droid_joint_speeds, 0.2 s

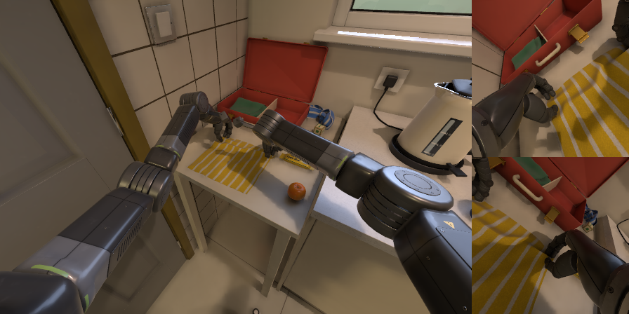R joints 84 -1 -83 53 42 -75 73, 660 30 853, 1 2 -100, 97 -24 1, 6, tips 16 42 120, 23 64 124, 6 62 123, -10 40 60, -21 40 54. L joints 70 11 -15 40 33 -68 -22, 728 224 854, 0 -2 -100, -93 37 -1, 19, tips 16 -32 123, 23 -66 125, 6 -65 124, -9 -40 63, -21 -39 57. Torso joints 242. Base. Head 13 38. Camera 120 20 1336, 71 18 -68, 23 -97 -2

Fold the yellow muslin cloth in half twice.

[-0.01, 0.00, 0.00, 0.01, 0.00, -0.01, 0.01, 1.00, -0.001, 0.011, -0.006, 0.001, -0.011, -0.007, 0.000, -0.011, -0.005, 0.000, 0.000, -0.005, -0.003, -0.001, -0.008, -0.02, 0.01, 0.00, 0.04, 0.00, -0.01, 0.01, 0.78, -0.004, 0.000, -0.003, -0.002, 0.017, 0.003, 0.000, 0.014, 0.002, -0.005, 0.001, 0.004, -0.001, -0.002, -0.001, 0.000, 0.000, 0.000, 0.00, 0.00, 0.00]
